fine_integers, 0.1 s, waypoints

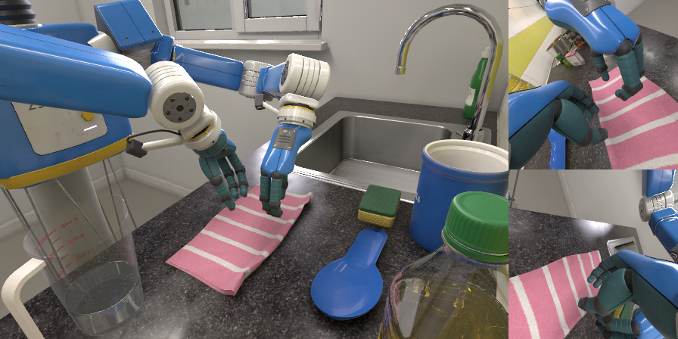R 517 104 84, 33 3 -94, -48 87 -14, 32, tips 15 23 125, 21 70 125, 4 70 125. L 574 156 68, -7 4 -100, -32 95 6, 32, tips 15 -23 124, 21 -70 125, 4 -70 125. Camera 865 -225 384, -59 66 -46, 76 64 -6
51651,10370,8404,-7291,27081,-856,3191,1540,2325,12484,2121,6984,12511,404,7049,12513,57427,15560,6804,4990,-30397,-774,3192,1509,-2343,12429,2126,-7027,12530,415,-7042,12512

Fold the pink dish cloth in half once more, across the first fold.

49194,11411,6955,-3547,30000,-300,3184,1554,2389,12436,2118,6990,12509,409,7001,12541,57402,14316,6051,2813,-30998,-292,3187,1505,-2356,12429,2133,-7015,12567,420,-6980,12547
